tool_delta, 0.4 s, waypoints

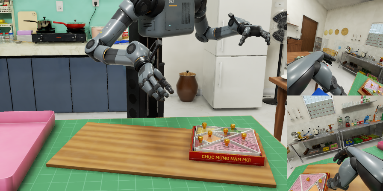R 77 303 1075, 69 66 -30, -39 0 -92, 57, tips 16 10 123, 27 83 125, 6 83 124, -13 40 66. L 520 187 1569, -27 55 -79, -84 27 47, 96, tips 17 13 122, 29 -106 123, 6 -107 125, -18 -107 121. Base. Camera 512, 0 28 96, 100 1 0

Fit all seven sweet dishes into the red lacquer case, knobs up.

done
